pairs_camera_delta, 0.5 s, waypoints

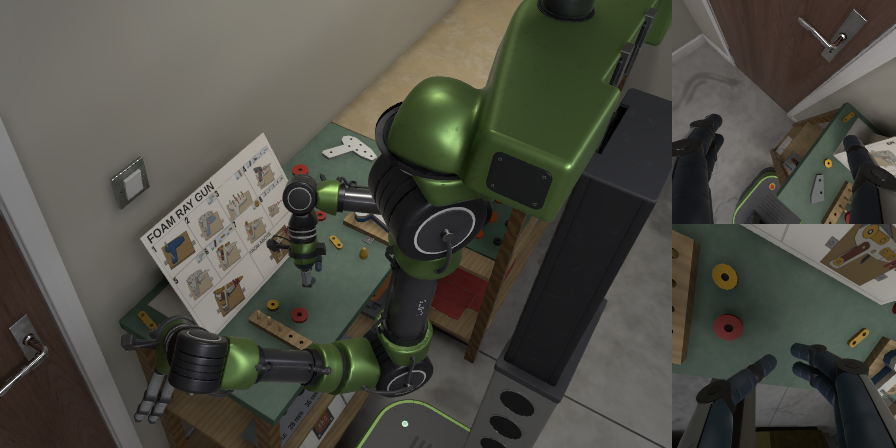R -55 114 1525, 12 52 84, 10 -85 51, 15, tips 0 -17 145, 12 16 146, -12 16 147. L -314 254 1111, -52 53 67, -7 -81 58, 126, tips 0 75 145, 12 -74 147, -12 -74 147. Base. Camera 1281, 3 -68 -73

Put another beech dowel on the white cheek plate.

R: position x=-64 y=+85 z=-58 rotation rx=-1.1 ry=-10.9 rz=-11.3 thumb thumb_x=+0 thumb_y=+0 thumb_z=+0 index index_x=+0 index_y=+0 index_z=+0 middle middle_x=+0 middle_y=+0 middle_z=+0 | L: position x=+0 y=+0 z=+0 index index_x=+0 index_y=+0 index_z=+0 | base forward=+0 left=+0 turn_left=+0.0
